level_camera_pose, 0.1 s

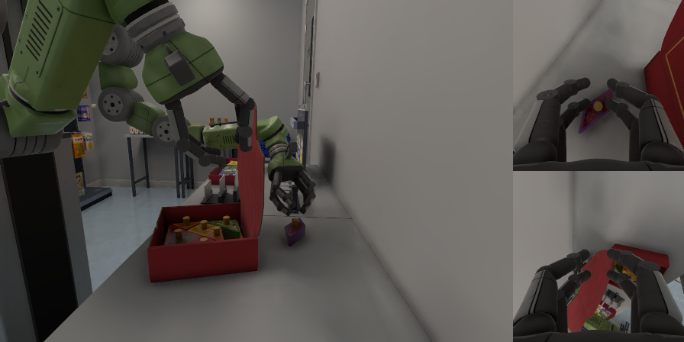R -39 54 384, 44 85 29, -85 50 -17, 24, tips 18 -20 146, 18 20 147, -18 20 147, -18 -20 146. L 101 236 644, 21 65 -73, -96 0 -28, 24, tips 18 20 147, 18 -20 147, -18 -20 147, -18 20 147. Base. Camera 1083, 0 23 97, 100 -1 0
R490514346544585529415550483024t500500500i500500500m500500500r500500500 L525559411521565427404500472024t500500500i500500500m500500500r500500500 B500500500

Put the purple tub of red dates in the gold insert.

Ri500500499m500500501 L525560411521565427404500472024t500501500i500501500m500499500
